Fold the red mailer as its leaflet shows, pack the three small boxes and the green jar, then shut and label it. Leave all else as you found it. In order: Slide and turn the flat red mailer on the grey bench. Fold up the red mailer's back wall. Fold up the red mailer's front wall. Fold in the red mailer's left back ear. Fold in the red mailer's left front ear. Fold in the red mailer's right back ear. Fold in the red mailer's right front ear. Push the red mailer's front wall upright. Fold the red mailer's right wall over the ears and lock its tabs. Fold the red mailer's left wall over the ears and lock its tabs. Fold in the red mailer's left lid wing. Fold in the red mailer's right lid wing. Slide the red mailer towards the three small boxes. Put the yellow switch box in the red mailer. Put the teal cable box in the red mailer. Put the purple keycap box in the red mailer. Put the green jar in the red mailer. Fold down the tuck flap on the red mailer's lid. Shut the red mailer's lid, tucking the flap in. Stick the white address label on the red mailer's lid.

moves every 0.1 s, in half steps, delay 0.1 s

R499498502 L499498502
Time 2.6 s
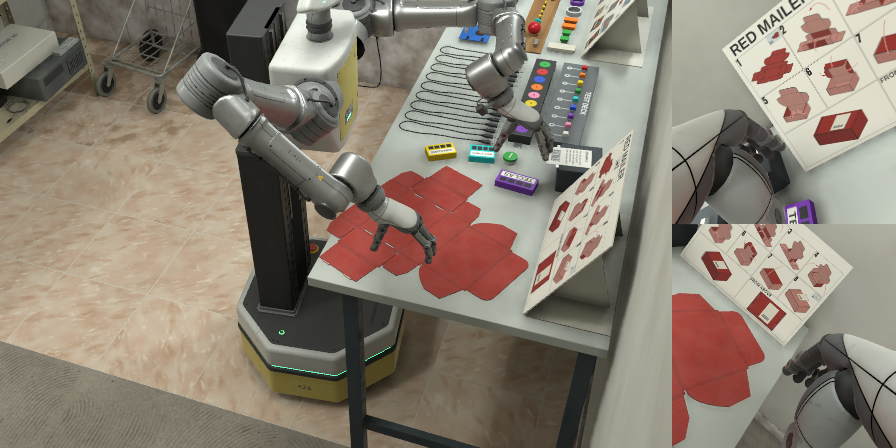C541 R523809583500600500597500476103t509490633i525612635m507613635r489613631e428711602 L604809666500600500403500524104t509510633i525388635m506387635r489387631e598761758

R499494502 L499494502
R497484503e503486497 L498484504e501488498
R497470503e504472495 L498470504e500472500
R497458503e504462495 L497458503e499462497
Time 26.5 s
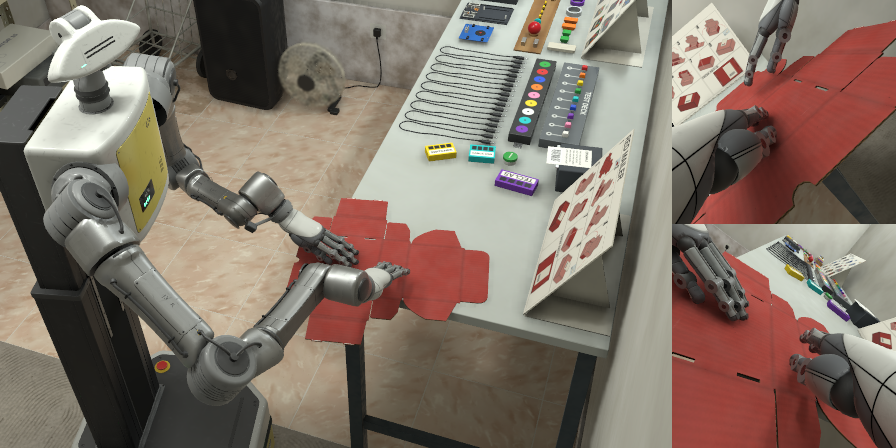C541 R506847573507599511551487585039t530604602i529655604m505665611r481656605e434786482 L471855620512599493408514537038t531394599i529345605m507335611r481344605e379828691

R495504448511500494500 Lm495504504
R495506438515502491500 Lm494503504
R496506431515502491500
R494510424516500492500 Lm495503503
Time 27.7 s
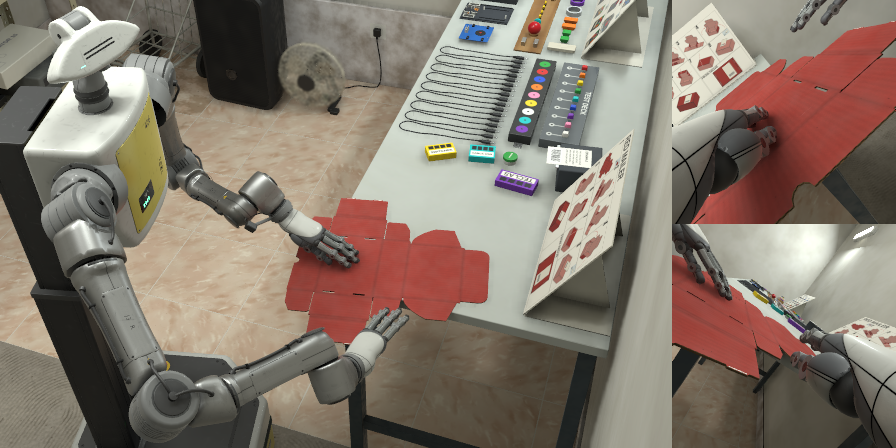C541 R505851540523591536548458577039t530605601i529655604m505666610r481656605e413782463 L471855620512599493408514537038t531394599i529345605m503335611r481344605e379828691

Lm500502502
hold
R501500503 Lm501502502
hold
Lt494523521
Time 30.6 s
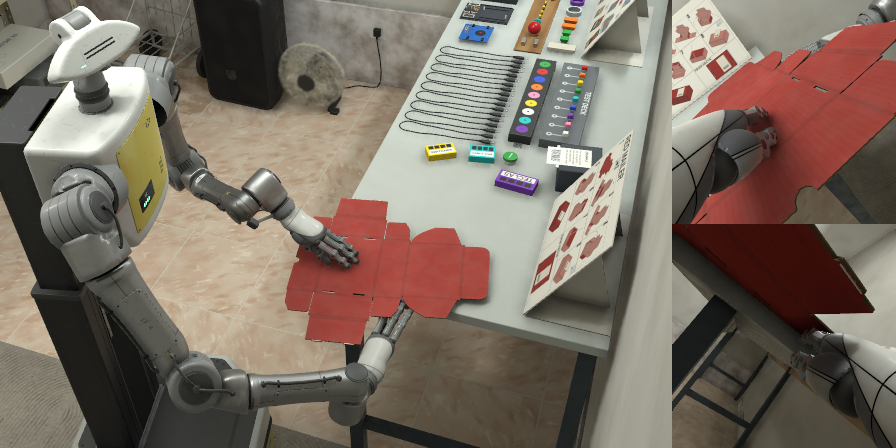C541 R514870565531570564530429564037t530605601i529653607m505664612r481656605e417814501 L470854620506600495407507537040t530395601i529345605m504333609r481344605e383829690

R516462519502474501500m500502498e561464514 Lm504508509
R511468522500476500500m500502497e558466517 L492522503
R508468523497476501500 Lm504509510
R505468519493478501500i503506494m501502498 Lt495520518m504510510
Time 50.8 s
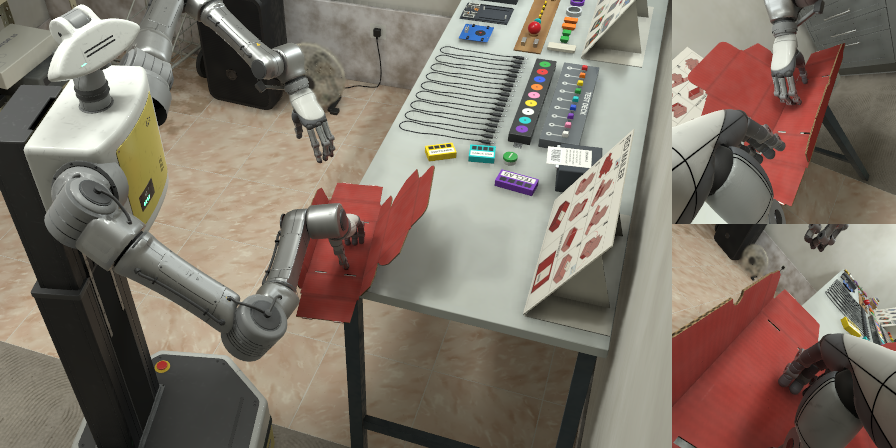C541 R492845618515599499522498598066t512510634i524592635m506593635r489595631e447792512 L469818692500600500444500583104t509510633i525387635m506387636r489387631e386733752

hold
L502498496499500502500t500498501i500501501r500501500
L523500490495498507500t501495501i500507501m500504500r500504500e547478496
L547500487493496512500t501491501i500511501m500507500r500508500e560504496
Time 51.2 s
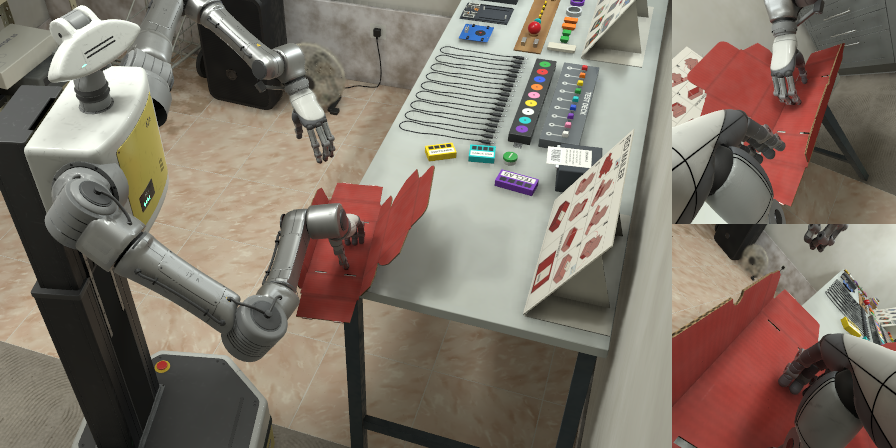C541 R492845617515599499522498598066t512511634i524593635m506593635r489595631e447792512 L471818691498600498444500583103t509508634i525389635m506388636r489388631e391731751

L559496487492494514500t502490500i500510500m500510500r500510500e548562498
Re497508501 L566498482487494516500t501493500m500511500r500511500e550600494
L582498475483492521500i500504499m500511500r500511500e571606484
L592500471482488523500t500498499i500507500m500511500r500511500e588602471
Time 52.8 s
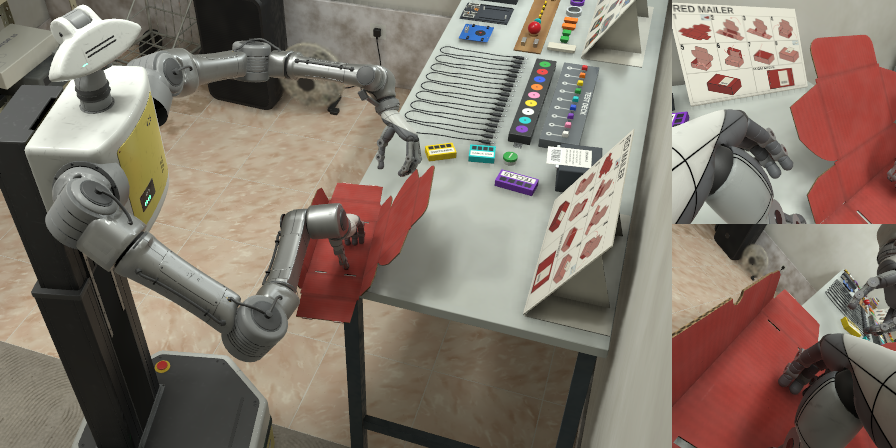C541 R492845618515599499522498598066t512511634i524593635m506593635r489595631e447792512 L526826673473579445411500545037t515474634i524423635m506420635r489417631e432777731

L528538485490466503500e493526491
L525534482490472503500m500499500e499524487
L521530480490480503500t500501500e506526481
L517524468491488501500
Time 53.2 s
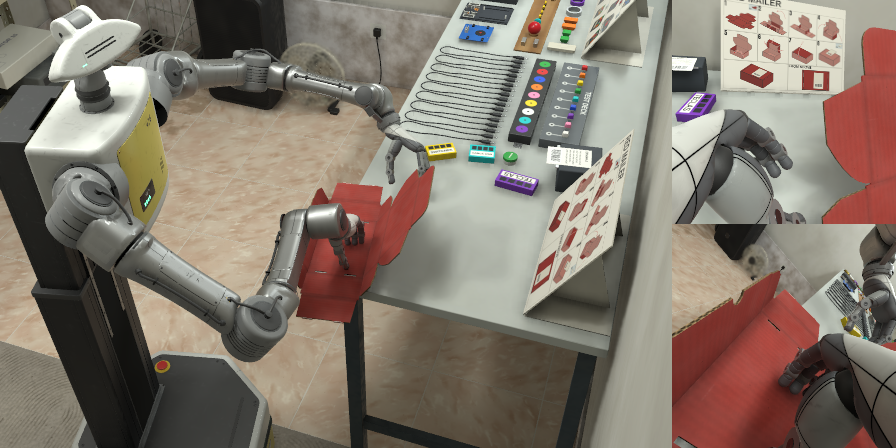C541 R492845618514599499522498598066t512511634i524593635m506593635r489595631e447792512 L533834668484573433403500523047t513481634i525418635m506417635r489417631e432783728

L510518444491494501500
L505508441494498500500
L502502468
L499500493
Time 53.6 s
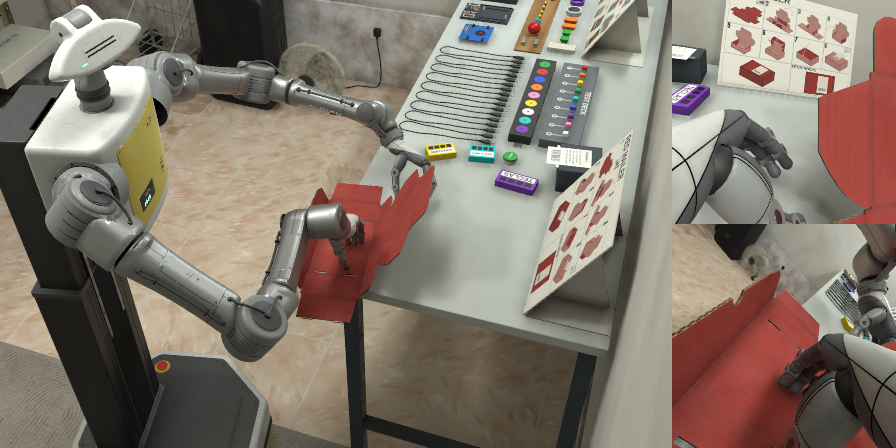C541 R492845617514599499522498598066t512511634i524593635m506593635r489595631e447792513 L535837659486570430402500520047t513481634i525418635m506417635r489417631e434787723

L497498501500500500500
hold
L487498499496500500500
L463500500488500502500
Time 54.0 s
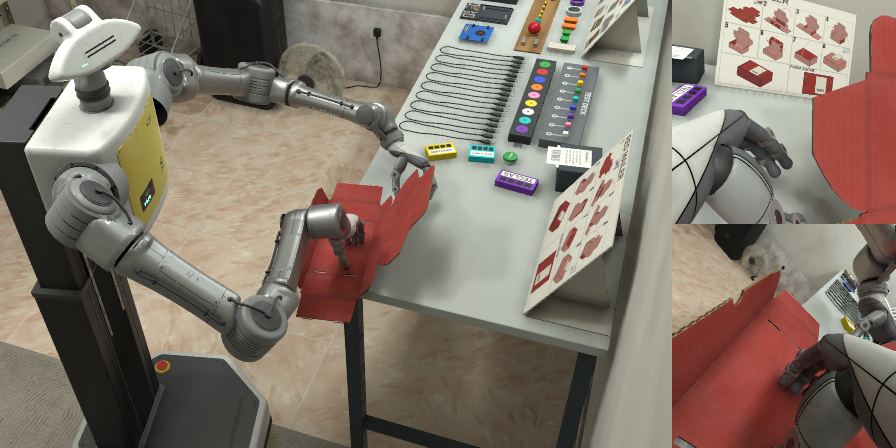C541 R492845618515599499522498598066t512510634i524592635m506593635r489595631e447792513 L534837659486569429402500520047t513481634i525418635m506417635r489417631e433787724

L448502500483500504500
L448504496479500504500
L452506491476500505500
L454506490476500505500
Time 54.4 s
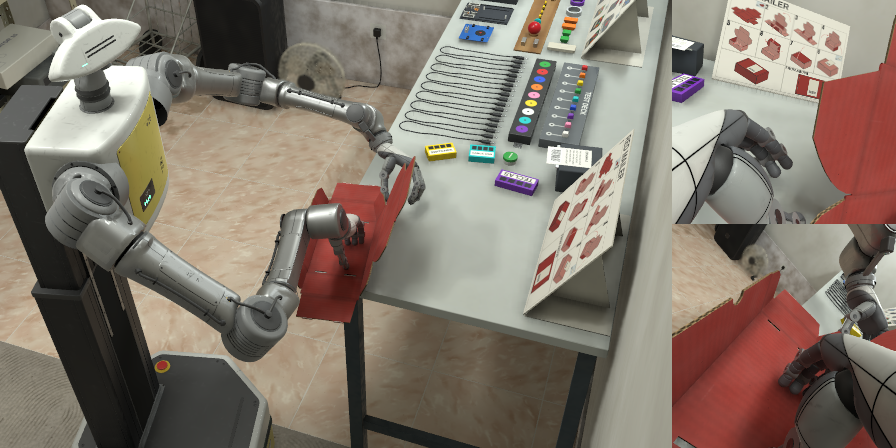C541 R492845618515599499522498598066t512510634i524592635m506593635r489595631e447792512 L523837658484557419402500520046t514480634i525418635m506417635r489417631e423792726

L460504488474500505500
L465504479474500505500t500502500
L474504463479502504500
L478504437485502505500e498522484
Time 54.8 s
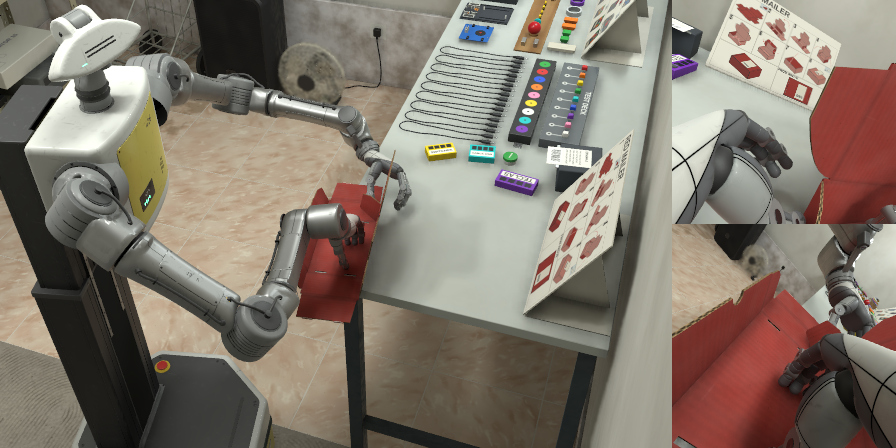C541 R492845618515599499522498598066t512510634i524592635m506593635r489595631e447792512 L516838655482543411402500520046t514479634i525418635m506417635r489417631e417799724

L480500427490500503500t500502500
L477498439
L480498459
hold
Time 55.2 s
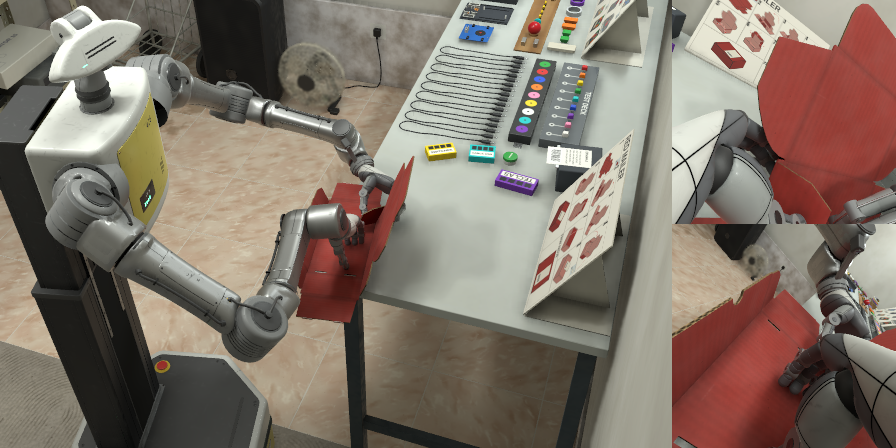C541 R492845618514599499522498598066t512511634i524593635m506593635r489595631e447792513 L511838641481537409402500520048t513482634i525418635m506417635r489417631e416801723

Lr500501500
Lt500495500i500502500m500501500r500504500
Lt501490499i500505500m500503500r500505500
Lt500492500i500503500m500502500
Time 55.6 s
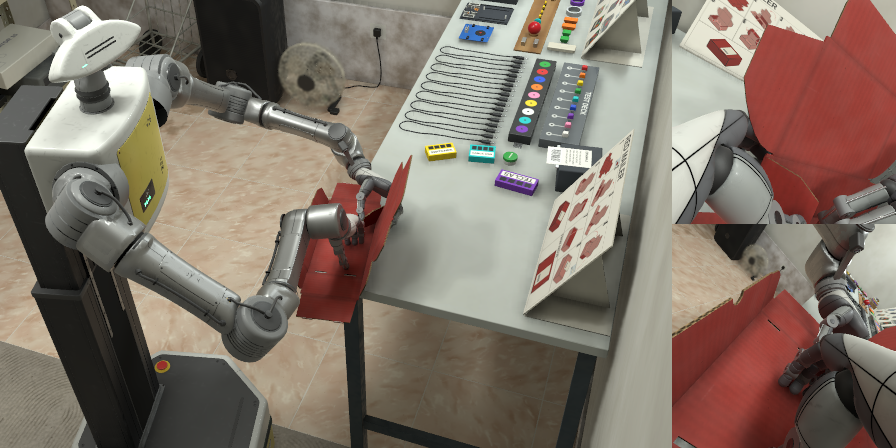C541 R492845618514599499522498598066t512511634i524592635m506593635r489595631e447792512 L511838640481537409402500520044t514479634i525419635m506418635r489420631e416801722

L499498497t500494500i500504500m500502500r500503500
Lt499496500i500504500m500503500r500504500
Lt499495499i500505499r500504500
Lt500493498i500505499m500504499r500504500
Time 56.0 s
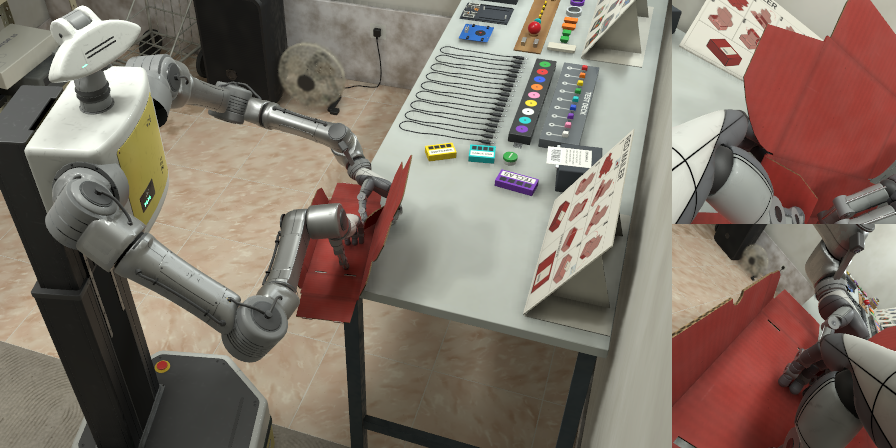C541 R492845618514599499522498598066t512510634i524592635m506593635r489595631e447792512 L511838640481537409402500520036t514475634i525424635m506421635r489424631e416801722

Lt500492498i500504499m500504499r500504500
Lt499492499i500504500
Lt499493499i500504500m500503500
Lt498493499i499506499m500503500r500501500
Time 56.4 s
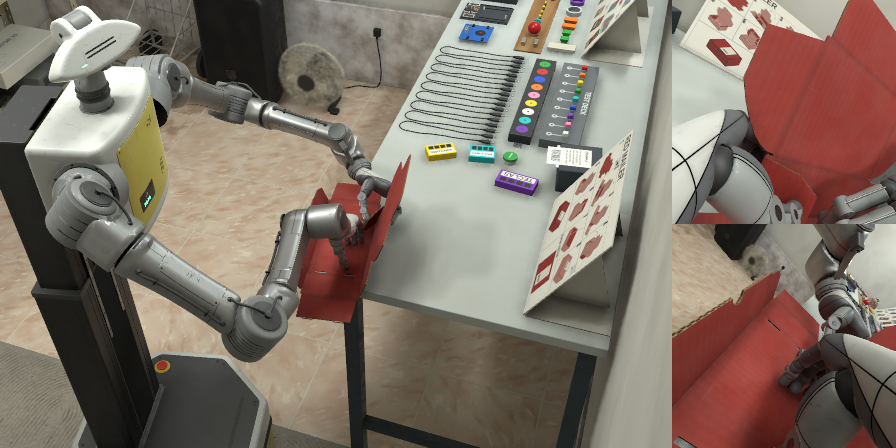C541 R492845618514599499522498598066t512511634i524592635m506593635r489595631e447792512 L511838640481537409402500520025t516467633i525427635m506426634r489429631e416801723

Lt498493498i499507498m500504500r500502500
Lt498492498i499508498m500504499r500503500
Lt498492498i500508498m500504499r500503500
Lt497492498i500508498
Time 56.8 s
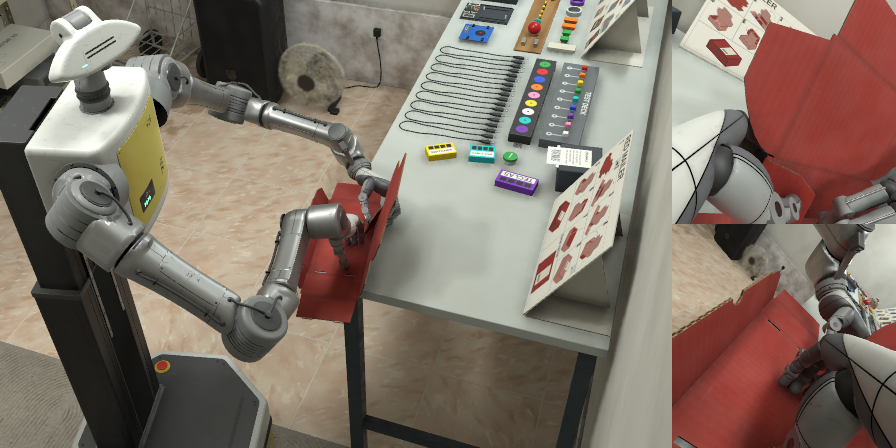C541 R492845618514599499522498598066t512511634i524593635m506593635r489595631e447792513 L511838640481537409402500520016t517462632i524431634m506430634r489431631e416801722

Lt497493498i500508498m500503500r500502500
Lt496493498i499508498m500503500r500502500
Lt496494498m500503500r500503500
Lt495495499i499506499m500503500
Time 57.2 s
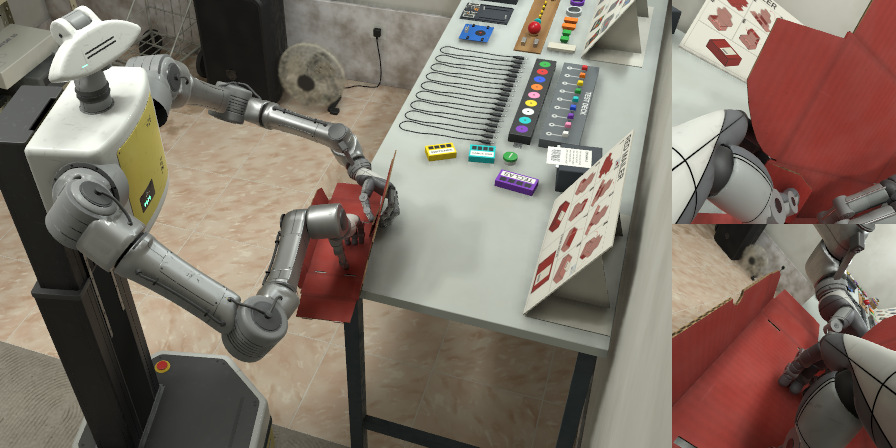C541 R492845618514599499522498598066t512511634i524593635m506593635r489595631e447792513 L511838640481537409402500520007t517458631i525435633m506434633r489433631e416801722

Lt495496499r500502500
Lt494498499i500505499r500502500
Lt495498499i500504499
L502500501t498499500i500501500r499500500
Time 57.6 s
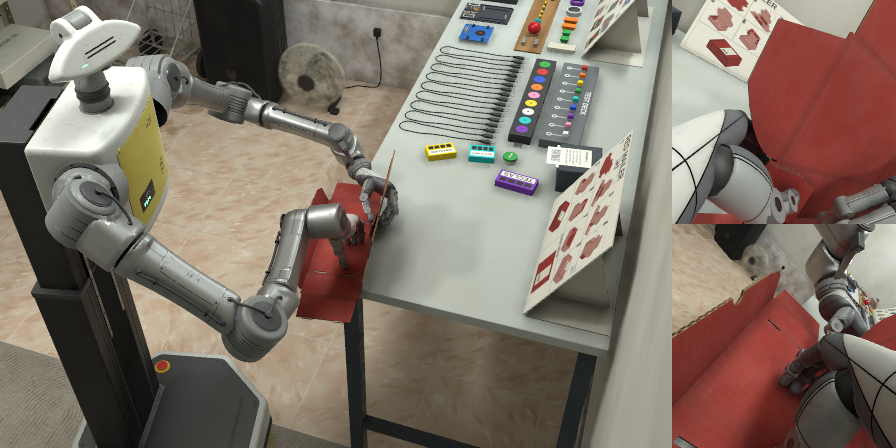C541 R492845618515599499522498598066t512511634i524593635m506593635r489595631e447792513 L511838640481537409402500520007t517459632i525436634m506436633r489436631e416801723

L507500505t500499500i499499500m500499500r500498500
L510500513t500500499
L509498521t500500499i500499499m500498500r501498500
L509498532503500499500t500501500i500499500m500498500r500498500
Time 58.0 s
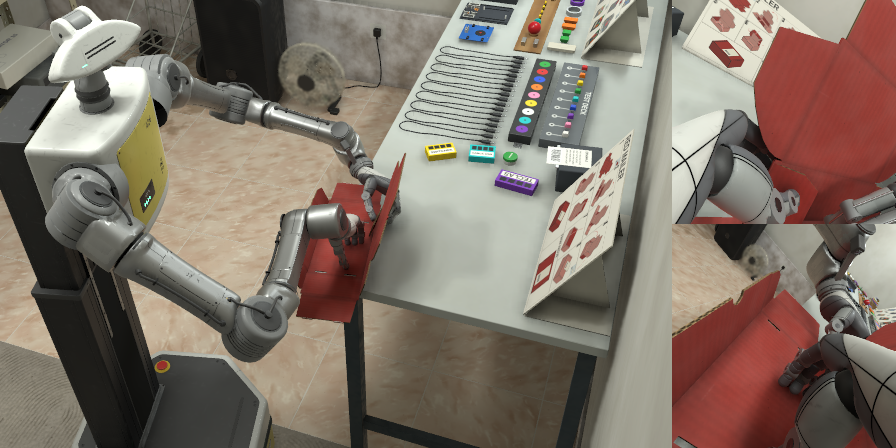C541 R492845618514599499522498598066t512511634i524593635m506593635r489595631e447792513 L513838644481537409402500520010t517460632i525433634m506435633r489434631e417801722

L511496541t500502500i500498499m500496500r500496500
L512496550504500500500t498509501i500493500m500492501r500492500
L513496559507500499500t497516501i500487500m500489501r500488500
L508492566510500497500t497517502i500486501m500488501r500487500
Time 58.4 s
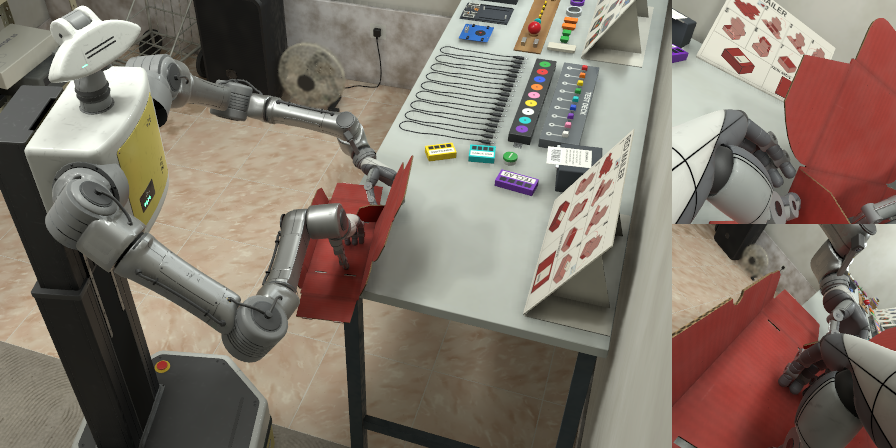C541 R492845618514599499522498598066t512511634i524592635m506593635r489595631e447792512 L516838656482541411402500520031t515471633i525423634m506425634r489424631e417799724

L502488570514500497500i500492501m500491501
L491488563517500496500t499506501e493460534
L481488553519500497500e485458537
L466490536519500497500
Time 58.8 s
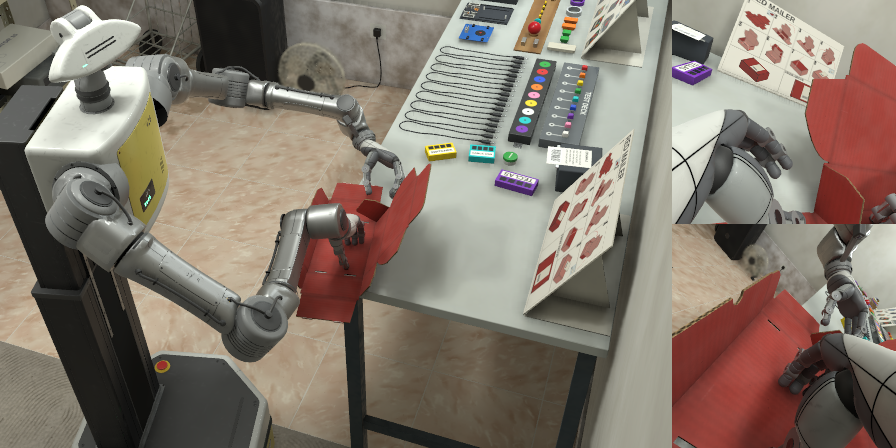C541 R492845618514599499522498598066t512510634i524592635m506593635r489595631e447792512 L514836669483551416402500520046t514480634i525418635m506418635r489418631e414791731

L453490520517500496500
L436492513514500497500
L424492512514502497500
L414492515512502496500
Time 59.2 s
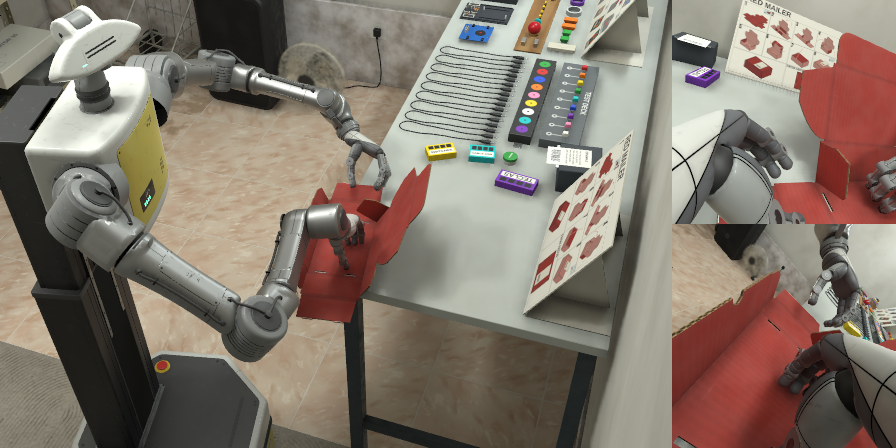C541 R492845618514599499522498598066t512510634i524592635m506593635r489595631e447792512 L501835673485562423402500520046t514480634i525418635m506418635r489418631e402782740

L408494519512500498500e431442537
L407494520512500498500
L406496518511502500500
L414496515509502499500
